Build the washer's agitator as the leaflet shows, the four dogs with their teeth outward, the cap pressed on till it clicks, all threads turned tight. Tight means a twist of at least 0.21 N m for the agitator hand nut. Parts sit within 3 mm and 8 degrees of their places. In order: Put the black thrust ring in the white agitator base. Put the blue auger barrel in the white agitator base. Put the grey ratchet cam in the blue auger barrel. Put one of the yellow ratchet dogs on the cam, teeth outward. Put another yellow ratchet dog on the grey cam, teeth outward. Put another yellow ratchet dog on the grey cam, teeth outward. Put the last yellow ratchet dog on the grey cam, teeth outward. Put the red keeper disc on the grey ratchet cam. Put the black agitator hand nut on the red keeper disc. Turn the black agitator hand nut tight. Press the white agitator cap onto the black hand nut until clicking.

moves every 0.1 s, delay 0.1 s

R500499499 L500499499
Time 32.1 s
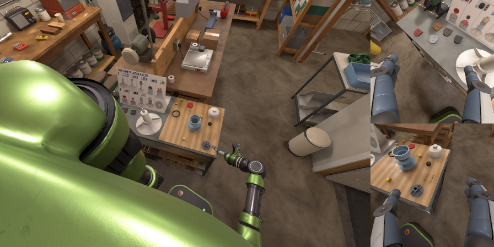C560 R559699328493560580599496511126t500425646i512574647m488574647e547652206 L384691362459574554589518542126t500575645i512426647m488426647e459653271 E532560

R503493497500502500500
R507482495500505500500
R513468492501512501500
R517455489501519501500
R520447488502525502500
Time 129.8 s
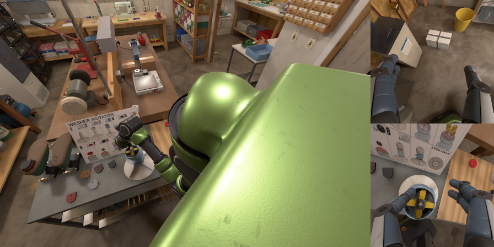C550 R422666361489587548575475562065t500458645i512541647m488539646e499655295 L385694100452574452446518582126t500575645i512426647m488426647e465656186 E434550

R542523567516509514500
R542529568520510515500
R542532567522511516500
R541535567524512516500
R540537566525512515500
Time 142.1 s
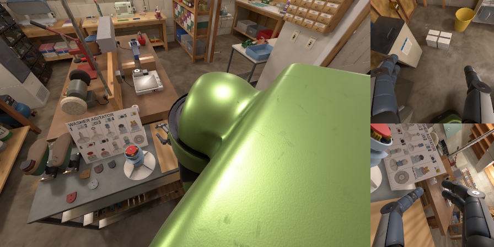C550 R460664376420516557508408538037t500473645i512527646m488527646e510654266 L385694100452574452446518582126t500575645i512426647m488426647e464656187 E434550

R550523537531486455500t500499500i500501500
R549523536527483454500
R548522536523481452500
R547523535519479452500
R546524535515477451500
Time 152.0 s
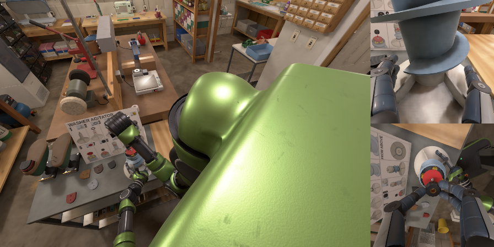C550 R422656348500600500567500426024t500480645i512520646m488520646e490653297 L423712347466527590594508533126t500575645i512426647m488426647e449645225 E434550

L501506499
L501505498
Lm500502501
L501504497
Lm500504502
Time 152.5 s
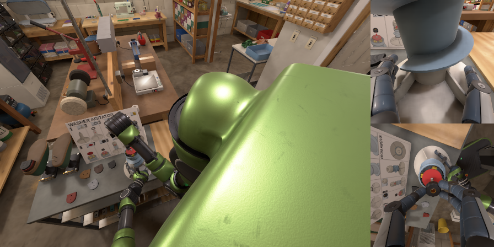C550 R421656349499600500567500426024t500480645i512520646m488520646e490653298 L422714349465528590594510533126t500575645i512426647m488424645e447643229 E434550

hold
Lm500505502
hold
R500504500500500499500 Lm500506503
R500512501499500498500
R499520502498500498500 Lm500506503
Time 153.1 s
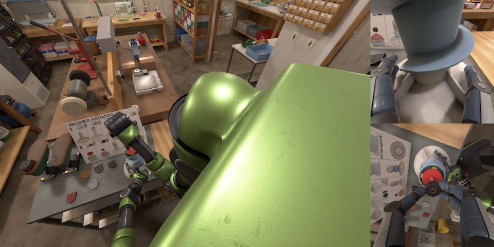C550 R421656349500600500567500426024t500480645i512520646m488520646e490653298 L422714349465528589594510533126t500575645i512426647m488424646e447643229 E434550

R499524503498500498500
R499522502 Lm500507503
R500518501 Lt500499501m500507503
R501514500 Lm500508503
R501511500 L502503497t500498501
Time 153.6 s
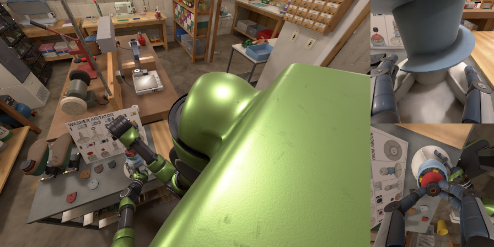C550 R421665350502600498567497426024t500480645i512520646m488520646e492654297 L422714349465529589594510533126t500576645i512426647m488424646e447643229 E434550

R500507500
R500504500 Lt500497501
Lm500506503
hold
Rt500506499i500493498m500493498
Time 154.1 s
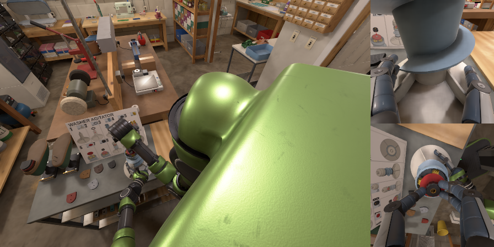C550 R421668350502600498567497426024t500480645i512520646m488520646e493654296 L422714349465529589594510533126t500575646i512426647m488426646e447643229 E434550

hold
R501500501500502500500
R501500501500514500500
R501500501500528500500 Lm500508503
R501500501499540500500
R501500501500545500500
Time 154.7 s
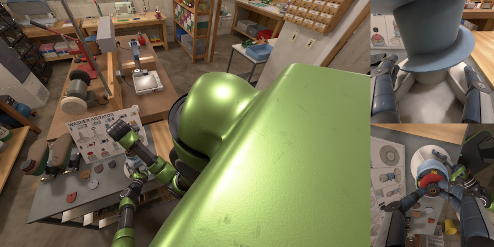C550 R421668350502600497553497415024t500479645i512520646m488520646e493654296 L422714349465529589594510534126t500575646i512426647m488426647e447643229 E434550

R502500501500546500500
R502500501500546499500 Lm500506503
R502500501500546499500
R501500501500544499500 Lm500506503
R501500501500532500500
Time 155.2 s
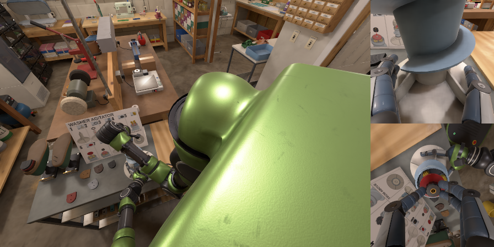C550 R421668350500600497491496400024t500479645i512520646m488520646e487653298 L422714349465529589594510534126t500575646i512426647m488426647e448643229 E434550

R501500501500518500500
hold
hold
Lt500499500m500508503
hold
Rt500503499i500497499m500496499 Lm500508503
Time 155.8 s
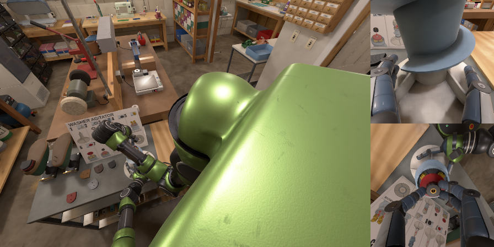C550 R422668350499600497469497405024t500480645i512520646m488521646e484652299 L422714349465529589594510534126t500575645i512426647m488427647e448643229 E434550

Rt500501500i500499500m500500501
Rt500498500i500501500m500501500
Rt500497500i500502500m500502500
Rt500496500i500504500m500504499 Lt500500501m500506502
Rt500492500i500508500m500508500
Rt500484500i500516500m500516500 Lm500505502
Rt500478500i500522500m500522500 Lt500498501
Rt500481500i500518500 Lm500504502
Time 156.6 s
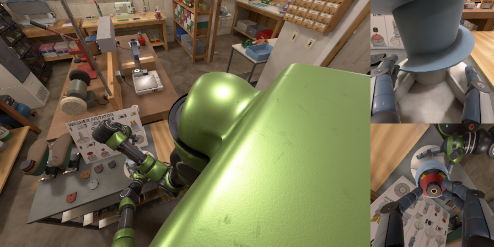C550 R422668350499600497470497405043t500470646i512530647m488530647e484652299 L422714349465529589594510533126t500577645i512426647m488427647e447643229 E434550

Lt500497501
Lm500505503
hold
R500494500500499500500
R501484500500497499500
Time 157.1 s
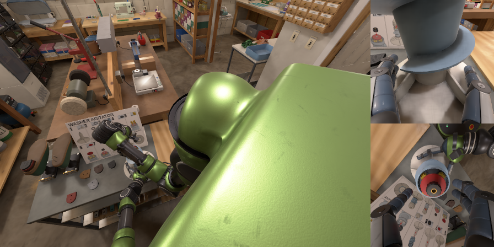C550 R422668350499600497470497405079t500451646i512547647m488547647e484652299 L422714349465529589594510533126t500575646i512426647m488424646e447643229 E434550

R501479500502491498500
R502484500504482496500 Lm500509504
R503492500506473495500
R505499500507468494500 Lm500510504
R505501501508466495500
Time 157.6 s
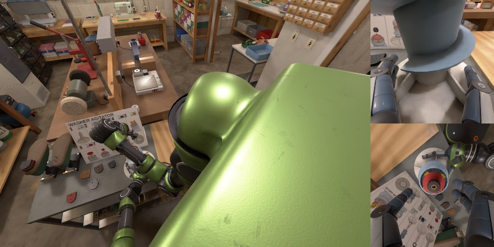C550 R422662350504600503495503400079t500451646i512548647m488547647e485652298 L422714349465529589594510534126t500575645i512426647m488424646e448643229 E434550

R505503501509465496500
R505503501510465497500 Lm500509503
R505504500510465498500 Lm500509503
R505504500510465499500 Lt500498501
R506504501510465500500
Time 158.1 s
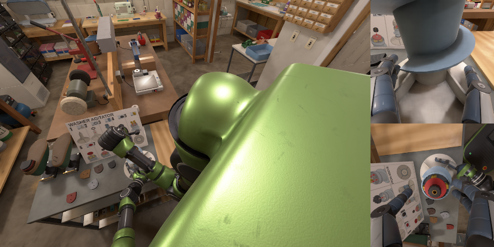C550 R424663351504598518543514411080t500451646i512548647m488547647e496655292 L422714349465529589594510533126t500575645i512426647m488428647e447643229 E434550

R506503501510466501500
R505503500509472502500 Lm500505502
R503502500506482502500
hold
Lm500505502
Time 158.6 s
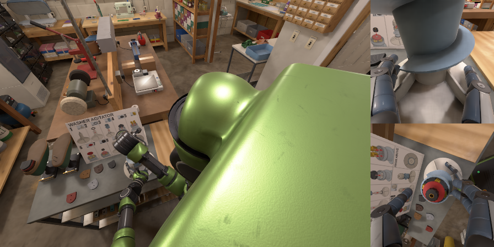C550 R425664351495596528570523433080t500451646i512548647m488547647e506656287 L422714349465529589594510533126t500575646i512426647m488428647e447643229 E434550

hold
Lm500504502
hold
R501500499501499501500
R503502495505497502500
R506505490511494504500 Lt500499500m500505503
R509507485517492506500
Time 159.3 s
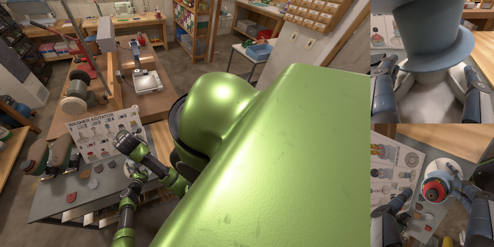C550 R426665351493595530572525435080t500451646i512548647m488547647e509656285 L422714349465529589594510533126t500575646i512426647m488426646e447643229 E434550

R510508482520490508500
R510508483519491509500 Lm500508503
R508506486515492508500
R505504491510495505500 Lm500508503
R502502495505497503500 Lm500507503
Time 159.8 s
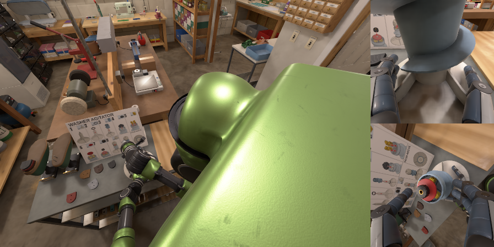C550 R429667345480584550575546452080t500451646i512548647m488548647e529653277 L421714349465528589594510534126t500575645i512426647m488426647e447643230 E434550

hold
R500501500
hold
Lt500500501
R500504501
R500511501
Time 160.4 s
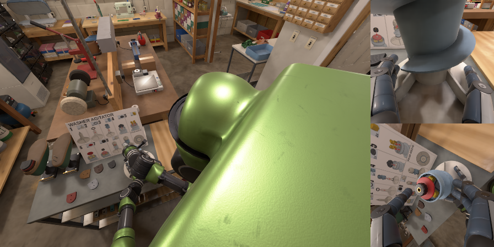C550 R429668344477581553574550456080t500451646i512548647m488548647e533652276 L422714349465528589594510534126t500575645i512426647m488426647e447643229 E434550

R500516501
R500517501
R502513503 Lt500497501
R505509506 Lt500496501
R511507506
